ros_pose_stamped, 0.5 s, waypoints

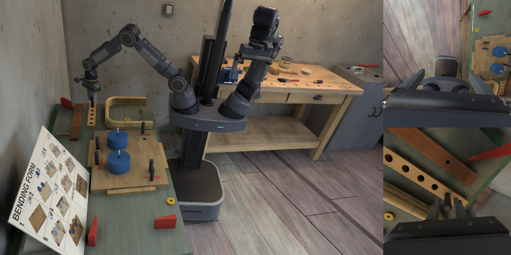R -53 -693 814, 0 0 -100, -65 -76 0, 33. L 445 21 1259, 0 0 -100, 0 -100 0, 110. Base. Camera 1370 -349 1601, -83 17 -54, 9 98 16
right_pose: {position: {x: -0.0530, y: -0.6932, z: 0.8139}, orientation: {x: 0.938, y: -0.346, z: -0.002, w: 0.001}}
right_gripper: {position: 0.0328}
left_pose: {position: {x: 0.4454, y: 0.0205, z: 1.2587}, orientation: {x: -1.000, y: 0.000, z: 0.001, w: 0.001}}
left_gripper: {position: 0.1100}
base: {forward: 0.0000, left: 0.0000, turn_left: 0.000}

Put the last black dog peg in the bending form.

right_pose: {position: {x: -0.0531, y: -0.6940, z: 0.8204}, orientation: {x: 0.938, y: -0.346, z: -0.003, w: -0.002}}
right_gripper: {position: 0.0000}
left_pose: {position: {x: 0.4454, y: 0.0209, z: 1.2586}, orientation: {x: -1.000, y: 0.000, z: 0.001, w: 0.001}}
base: {forward: 0.0002, left: 0.0000, turn_left: 0.000}
